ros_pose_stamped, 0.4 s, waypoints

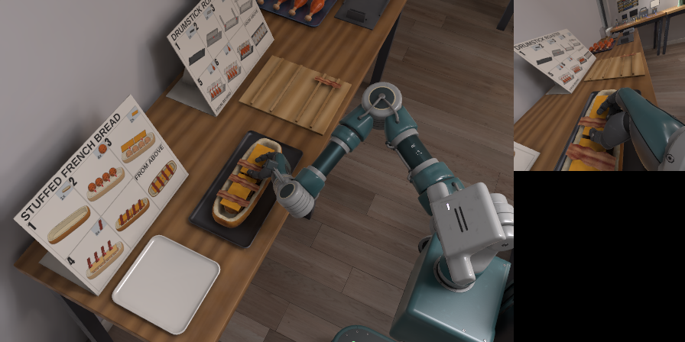R 589 -192 74, 81 -1 -58, -1 -100 0, 18, tips 15 24 124, 15 70 125, 7 44 74, -10 40 65, -22 39 59. Base. Camera 227 545 1212, 25 -52 -82, -88 -47 3
pose: {position: {x: 0.5893, y: -0.1921, z: 0.0737}, orientation: {x: 0.889, y: -0.007, z: 0.457, w: 0.003}}
gripper: {position: 0.0180}
thumb: {thumb_x: 0.0148, thumb_y: 0.0239, thumb_z: 0.1241}
index: {index_x: 0.0154, index_y: 0.0700, index_z: 0.1253}
middle: {middle_x: 0.0067, middle_y: 0.0437, middle_z: 0.0737}
ring: {ring_x: -0.0102, ring_y: 0.0400, ring_z: 0.0651}
little: {little_x: -0.0218, little_y: 0.0394, little_z: 0.0592}
base: {forward: 0.0000, left: 0.0000, turn_left: 0.000}

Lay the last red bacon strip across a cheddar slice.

pose: {position: {x: 0.5843, y: -0.2211, z: 0.1056}, orientation: {x: 0.889, y: -0.007, z: 0.457, w: 0.003}}
gripper: {position: 0.0192}
thumb: {thumb_x: 0.0148, thumb_y: 0.0222, thumb_z: 0.1241}
index: {index_x: 0.0145, index_y: 0.0708, index_z: 0.1253}
middle: {middle_x: 0.0067, middle_y: 0.0438, middle_z: 0.0738}
ring: {ring_x: -0.0102, ring_y: 0.0400, ring_z: 0.0654}
little: {little_x: -0.0211, little_y: 0.0395, little_z: 0.0583}
base: {forward: 0.0001, left: -0.0007, turn_left: 0.000}
